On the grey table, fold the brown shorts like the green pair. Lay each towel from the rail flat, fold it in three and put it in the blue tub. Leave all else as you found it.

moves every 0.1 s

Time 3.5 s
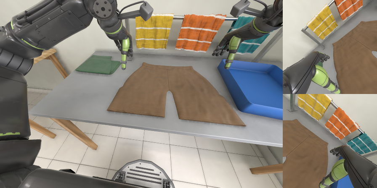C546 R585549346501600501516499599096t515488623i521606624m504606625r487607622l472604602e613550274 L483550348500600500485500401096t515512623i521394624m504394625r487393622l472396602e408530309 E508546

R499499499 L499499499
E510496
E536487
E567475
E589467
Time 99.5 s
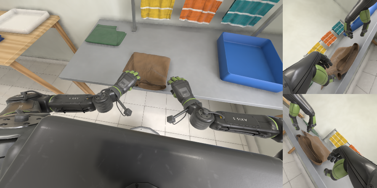C562 R540611319498578563468440573030t515524624i521569625m504570626r487570622l472572610e622575252 L489611329525578558444560443030t515476625i521431625m504430625r488430622l472427609e386589285 E510562

R521487518501502499500 L488488525502498501500
R522486520 L487485527
R522485521500501500500 L486484527500499501500e491476506
R522483522498500500500 L486484528498500500500
R521483522496500500500 L486484528496500500500
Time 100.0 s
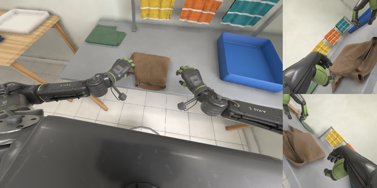C562 R552604331500578562469441575030t515524624i521569625m504570626r487570622l472572610e626566247 L482604344522578558444559442031t515476625i521430625m504430625r488430622l472427609e381578288 E510562

R520482522495499501500 L486483528495501501500
R520482522495499501500 L486481528494501501500
R520481521495499501500 L486481527494501501500
R519481521495499501500e502481501 L486481526495501501500
R518481521495499502500e501478504 L486481526495501500500
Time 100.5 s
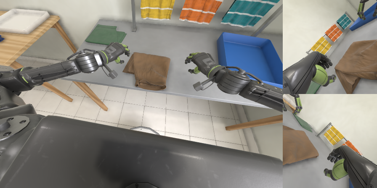C562 R563595342498584554469448580030t515524624i521569625m504570626r487570622l472572610e628555246 L474594359522584550442552437031t515476625i521430625m504430625r488430622l472427609e379566290 E510562

R517480521494499502500e500481506 L486480527494501500500
R517480521494499501500 L487480526494501501500
R515481519495499501500 L488480523495501501500
R513482516496499501500 L489482520496501500500
R509486512497500501500 L492486515496501500500
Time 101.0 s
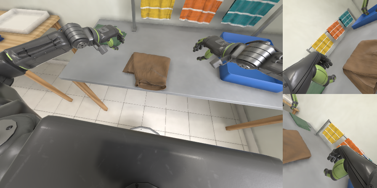C562 R572584353494589545468455584030t515524624i521570625m504570626r487570622l472572610e627545250 L467584373522589540440545434031t515476625i521430625m504430625r488430622l472427609e380558294 E510562

R506489508498500500500 L494490510
R504494503 L497494505499500500500
R501497500499500500500
R500499499 L500499499
hold
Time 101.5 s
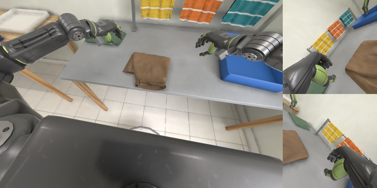C562 R574582355494590543469457585030t515524624i521570625m504570626r487570622l472572610e627543251 L466582376522590538440543433031t515476625i521430625m504430625r488430622l472427609e381557295 E510562

B501500500
B506501500
B515504500
B527507500
R499501503500500500500 B537510500
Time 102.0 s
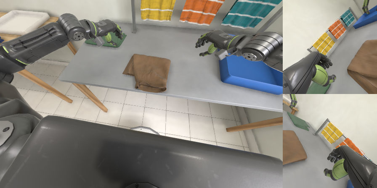C562 R574581356494590544469457585030t515524624i521570625m504570626r487570622l472572610e627543253 L466581376522590539440543433031t515476625i521430625m504430625r488430622l472427609e381557297 E510562

B545512501
R499501503 B551513501
B554513500
B556514500
B555514500
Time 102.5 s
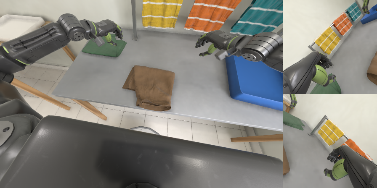C562 R574582356494590543469457585030t515524624i521570625m504570626r487570622l472572610e627543251 L466582376522590538440543433031t515476625i521430625m504430625r488430622l472427609e381557295 E510562

B551513501
B545512501
B538510500
B529507500
B519504500
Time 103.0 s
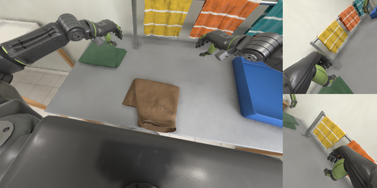C562 R574582355494590543469457585030t515524624i521570625m504570626r487570622l472572610e627543249 L466582375522590538440543433031t515476625i521430625m504430625r488430622l472427609e381557293 E510562

B508502500
hold
hold
hold
hold
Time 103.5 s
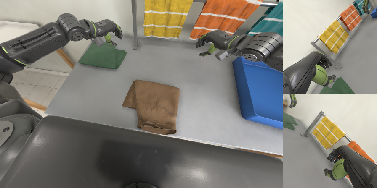C562 R574581355494590544469457585030t515524624i521570625m504570626r487570622l472572610e627543251 L466581376522590538440543433031t515476625i521430625m504430625r488430622l472427609e381557296 E510562

hold
hold
hold
hold
hold
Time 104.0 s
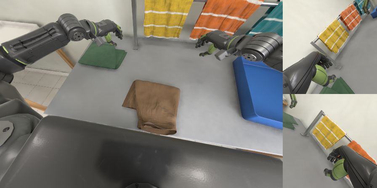C562 R574582355494590543469457585030t515524624i521570625m504570626r487570622l472572610e627543251 L466582376522590538440543433031t515476625i521430625m504430625r488430622l472427609e381557295 E510562

R500500502502501502500t500496500i500504500m500504500r500504500l500504500 L502500502501499497500t500504500i500496500m500496500r500496500l500497500
R501501505503502505500t500495500 L504501505501499494500l500496500
R502502508505502508500i500504500 L507503507502498492500r500496500
R502503511507503510500 L509503509503496489500
R503504512508504512500 L510504511504496486500
